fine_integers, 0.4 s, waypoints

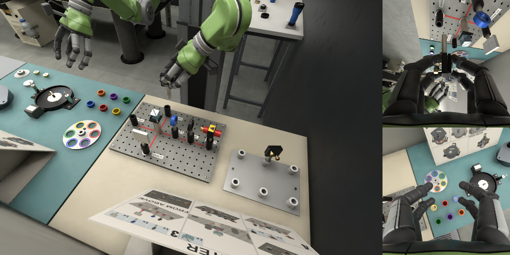R 558 -197 241, 59 -16 -79, -26 -97 0, 50, tips 18 -33 147, 18 33 147, -18 33 147, -18 -33 147. L 479 118 215, 19 -61 -77, 96 30 0, 13, tips 19 14 146, 18 -15 146, -18 -15 146, -18 15 146. Base. Camera 889 378 586, -56 -24 -79, -41 91 1
55763,-19696,24106,28680,-3787,9879,5015,1842,-3322,14660,1842,3293,14695,-1842,3348,14676,-1842,-3309,14682,47905,11754,21504,14979,20319,-5455,1265,1876,1412,14586,1842,-1453,14579,-1842,-1478,14567,-1842,1501,14553,0,0,0

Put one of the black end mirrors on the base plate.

55772,-19711,24101,28683,-3785,9878,5067,1842,-3359,14632,1842,3324,14700,-1842,3354,14670,-1842,-3283,14680,46691,9249,16125,17327,18781,-6241,50,1777,-88,13886,1942,546,13679,-1742,522,13667,-1742,-499,13653,12,-8,-2
